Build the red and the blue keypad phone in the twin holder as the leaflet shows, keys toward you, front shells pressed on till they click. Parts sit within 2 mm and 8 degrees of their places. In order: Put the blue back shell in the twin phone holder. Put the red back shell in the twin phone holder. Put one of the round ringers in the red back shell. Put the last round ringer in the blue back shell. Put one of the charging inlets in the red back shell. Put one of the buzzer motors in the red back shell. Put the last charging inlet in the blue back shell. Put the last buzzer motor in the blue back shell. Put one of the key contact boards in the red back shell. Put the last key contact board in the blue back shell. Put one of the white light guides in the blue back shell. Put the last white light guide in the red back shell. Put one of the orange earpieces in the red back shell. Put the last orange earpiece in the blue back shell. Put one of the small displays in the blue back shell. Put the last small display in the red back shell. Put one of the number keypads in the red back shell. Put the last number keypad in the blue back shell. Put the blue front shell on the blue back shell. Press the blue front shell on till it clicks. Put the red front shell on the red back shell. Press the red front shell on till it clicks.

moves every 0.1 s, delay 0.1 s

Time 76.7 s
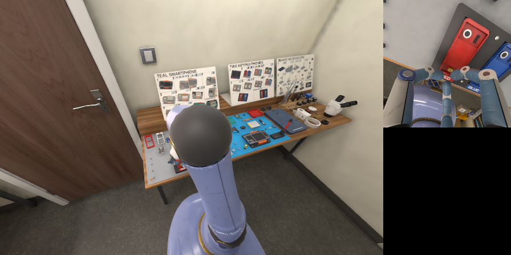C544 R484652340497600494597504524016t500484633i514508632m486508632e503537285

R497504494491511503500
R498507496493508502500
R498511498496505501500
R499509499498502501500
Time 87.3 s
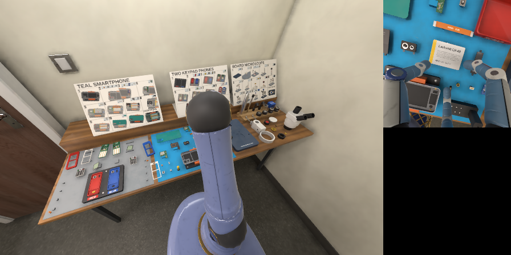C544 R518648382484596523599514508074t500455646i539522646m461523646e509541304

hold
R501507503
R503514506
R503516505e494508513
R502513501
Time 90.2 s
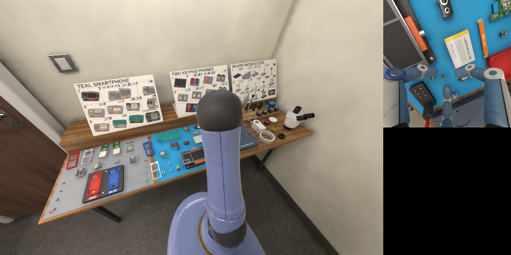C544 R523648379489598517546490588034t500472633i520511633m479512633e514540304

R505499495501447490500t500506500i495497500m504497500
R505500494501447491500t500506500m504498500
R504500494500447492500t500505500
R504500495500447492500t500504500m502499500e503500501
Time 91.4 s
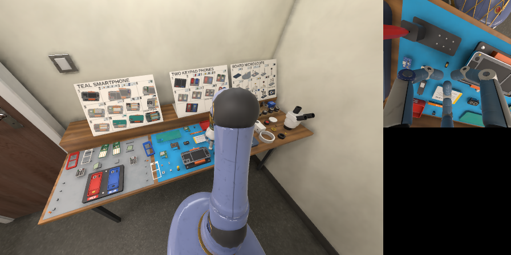C544 R529651371499600502404500472016t500484633i514508633m487508633e523540305

R501502499499484499500
hold
hold
hold
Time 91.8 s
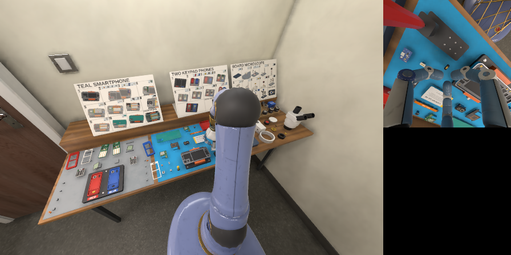C544 R530652371500600500412500453016t500484633i514508633m487508633e524540306

R500510499500502500500
R499520499500503500500
R499523500500503500500
R500519499
R500510500
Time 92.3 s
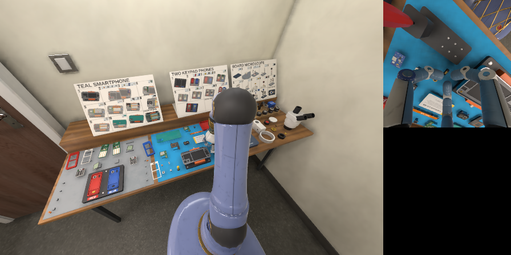C544 R529659371500600500410500456016t500484633i514508633m487508633e523542310

R500503500
hold
hold
Rt500505500i496497500m504497500
hold
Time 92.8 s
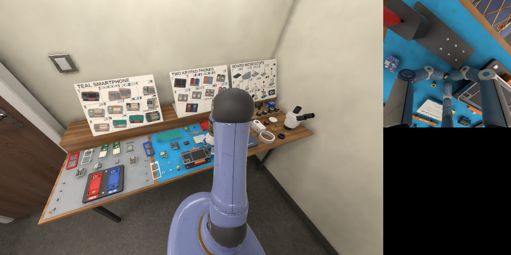C544 R529661371500600500410500456016t500484633i514508633m487508632e523543311

Rt500505500i496497500
Rt500502499i497498498m502498498
Rm502499498
Rt500502499i497498498m503498498
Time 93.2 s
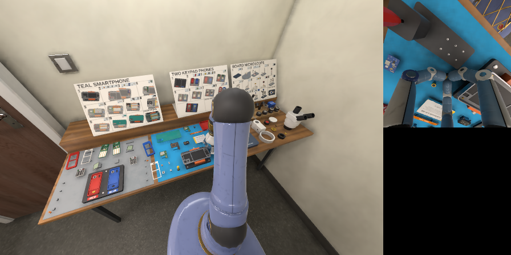C544 R529661371500600500410500456007t500489633i510506633m490506633e523543311

Rt500502499
hold
R500498500
R500493500
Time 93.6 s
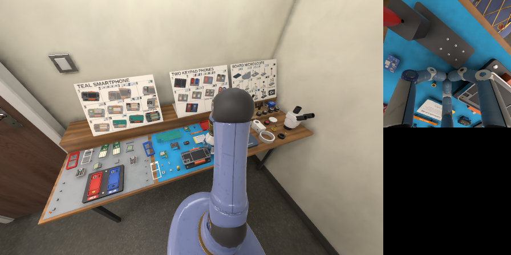C544 R529661371500600500410500456007t500488632i510506632m490506632e523543311

R500488500
R500486500
R500488500
hold
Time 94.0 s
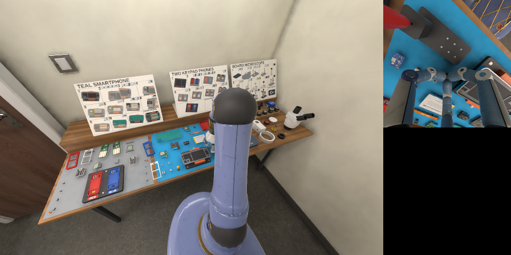C544 R529657371500600500410500456007t500488633i510505632m490506632e523542309

hold
hold
hold
R499488500
R495478499
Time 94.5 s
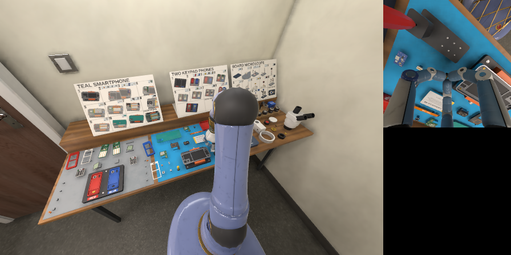C544 R529656370500600500410500456007t500488633i510505632m490506632e523541308

R481475494
R465480490499501500500
R455486487
R451493486500501500500
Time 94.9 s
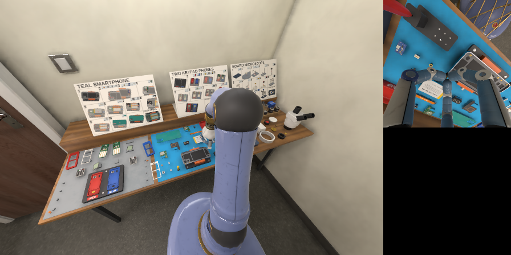C544 R522647368500600500410500457007t500488633i510505633m490506632e522538301

R450497485
R450498485500501501500
R449499485500502501500
R449499485
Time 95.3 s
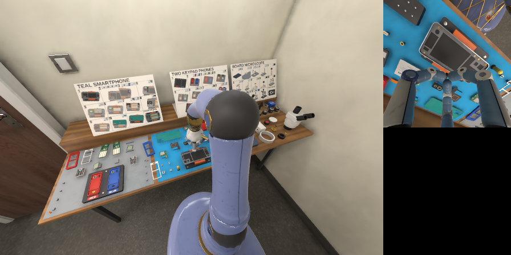C544 R501645362501600500409501458007t500488632i510505633m490506632e517537296

R450499486
R450500486499501501500e482503500
R448500485
R449500485500501500500
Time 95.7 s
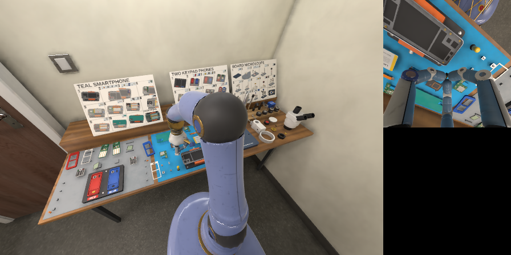C544 R479644355500600500408500460006t500488632i510505632m490506632e511537295

R449500486
R450500486500501501500
R449500485500502501500
R449500485
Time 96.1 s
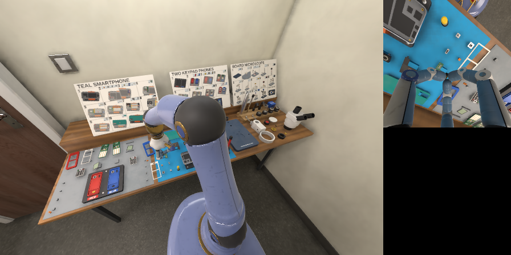C544 R458644349501600500408501461006t500488632i510505632m490506632e503540296

R449500485500501501500
R449500485500501501500
R450500485500501501500
R450500486500501501500
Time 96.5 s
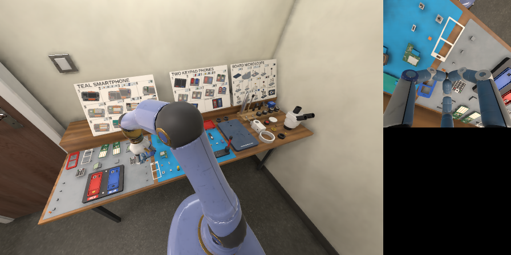C544 R436644342501600500407501463006t500488632i510505632m490506632e493544298

R449501486500501501500
R450502485501501501500
R450503485501501501500
R450504486500501501500
